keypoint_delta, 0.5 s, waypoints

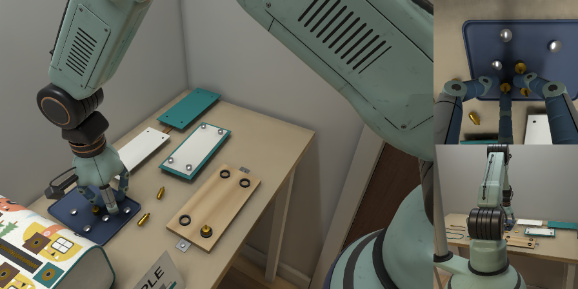R -234 517 429, 1 100 -1, -45 1 89, 24, tips 0 -20 147, 17 10 147, -17 10 147. Base. Camera 540, -2 65 76, 100 3 0

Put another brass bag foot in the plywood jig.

R500501500490500521511499479t500510500i491494500m507496500 B500499500
